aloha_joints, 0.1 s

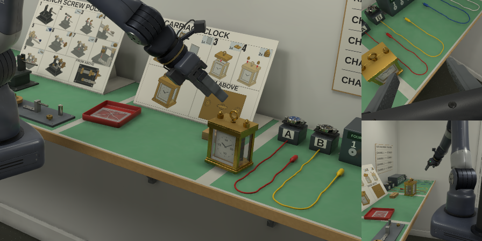R joints 56 23 100 53 18 98, 407 -411 250, 60 -43 -68, -41 -89 21, 78. Torso joints 587. Camera -561 -1279 697, 66 66 -37, 72 -69 6
[0.975, 0.400, 1.745, 0.923, 0.323, 1.718, 0.71, 0.587]

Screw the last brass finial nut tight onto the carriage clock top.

[0.994, 0.393, 1.761, 0.998, 0.325, 1.628, 0.71, 0.587]
